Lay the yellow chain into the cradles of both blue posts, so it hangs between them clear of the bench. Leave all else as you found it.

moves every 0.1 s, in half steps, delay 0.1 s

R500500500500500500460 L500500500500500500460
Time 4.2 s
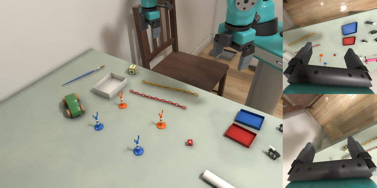C541 R501622500499600500550500414094 L564604406500600500550500413094

R500500494500506500460 L497502503500506500460
R496502484500514500460 L492506506500514500460
R493504466500522500460 L483514511500522500460
R489508448500530500467 L473524520500530500465
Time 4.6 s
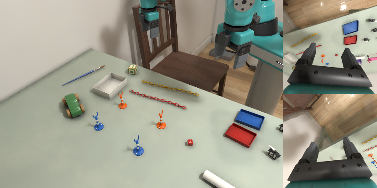C541 R500622497499600500544500410068 L563605406500600500544500410071

R486510434500534500500 L468534526500536500500
R485512426500536500500 L468540526500536500500
R483514423500538500500 L469546524500536500500
R484516420500536500500 L470548521500536500500
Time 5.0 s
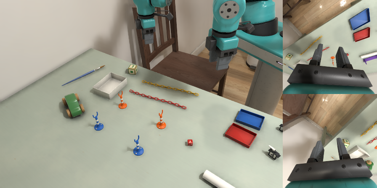C541 R497624483500600500520500402040 L556612412500600500519500402040

R484518424500536500500 L475550519500536500500
R484520424500536500500 L479554517501536502500
R485522426500536500500 L482556514501536502500
R486526424500536500500 L486558512500536500500
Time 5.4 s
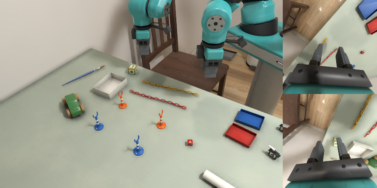C541 R494628466500600500492500400040 L551624416500600500492500400040

R484532431500534500500 L490558508500536500500
R486538434498534501500 L493558505500536500500
R489542446498536501500 L495552504501534502500
R492540464500534500500 L497542503501532502500
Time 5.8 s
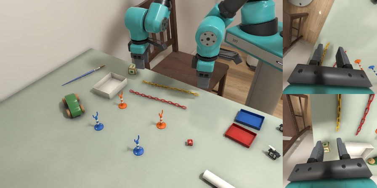C541 R491636451500600500466500406040 L549636417500600500465500406040

R495534478500524500500 L498530501500526500500
R497526488501514502500 L498522501500516500500
R498516496501508502500 L500512500500508500500
L500506500500502500500
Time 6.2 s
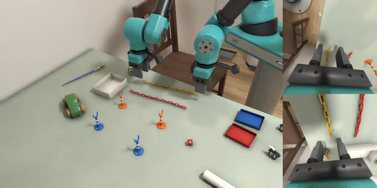C541 R490643447500600501450500413040 L548643418500600500450500413040

R500502500
L500500500
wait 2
R495514498 L496514502
R490526498 L492530501
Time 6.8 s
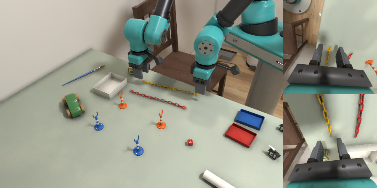C541 R489643447500600500450500413040 L548643418500600500450500413040

R493536499 L494538500
R497532499498498501500 L497534499
R500528500 L500528500
R500516500500500500500 L500516500
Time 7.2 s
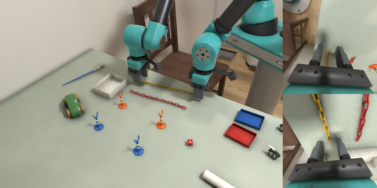C541 R488650446500600500451500413040 L547650418500600500450500413040

R500508500 L500508500
hold
hold
hold
R500500500500500500460 L500500500500500500460
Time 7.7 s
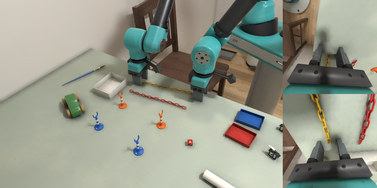C541 R488652446500600500451500413040 L547652418500600500450500413040

hold
hold
hold
hold
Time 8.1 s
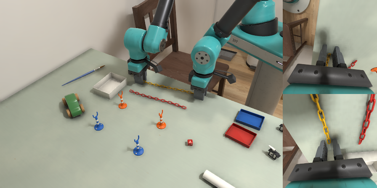C541 R488652446500600500451500413015 L547652418500600500450500413015

hold
hold
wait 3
R500492500 L499492498
R499482498497500499500 L497482497497504499500
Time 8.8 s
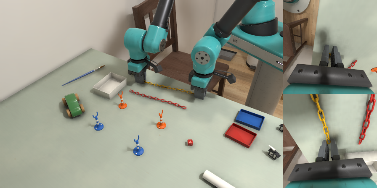C541 R488652446500600500451500413010 L547652418500600500450500413010

R495466493493498499500 L492466490495506498500
R490454487491498499500 L485452480492508497500
R482444473486498502500 L475442465490508498500
R472442459480498504500 L463440453488508498500
